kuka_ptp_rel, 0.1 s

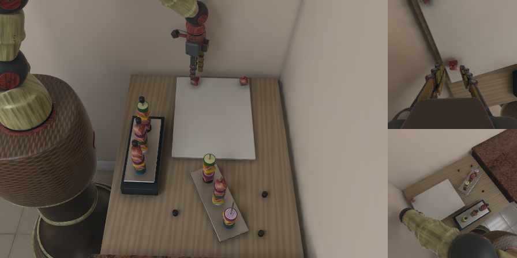R joints -25 22 57 59 0 41 51, 596 266 76, 0 0 -100, -43 -90 0, 42. Torso joints 355. Base. Camera 439 -770 1138, 9 58 -81, 99 -13 1

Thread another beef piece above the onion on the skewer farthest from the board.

PTP_REL {A1 0.04, A2 0.95, A3 0.12, A4 -0.40, A5 0.00, A6 -0.67, A7 -0.67}
